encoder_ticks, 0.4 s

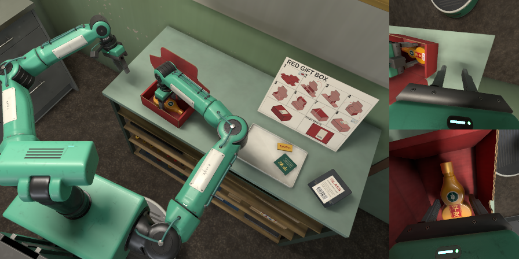R joints 99 12 -99 81 100 -84 -10, 623 21 31, -1 0 -100, -98 21 1, 73. L joints 92 47 -77 85 108 -95 30, 640 250 125, -7 -34 -94, 20 92 -34, 40. Torso joints 458. Base. Camera 32 -320 1060, 44 15 -88, 41 -91 5
3173,2183,918,2966,3186,1088,1931,73,3093,2578,1171,3018,3275,971,2386,40,458,0,0,2048

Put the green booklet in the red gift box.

3227,2196,949,2966,3230,1034,1941,73,3093,2578,1171,3019,3275,971,2387,40,458,0,0,2048
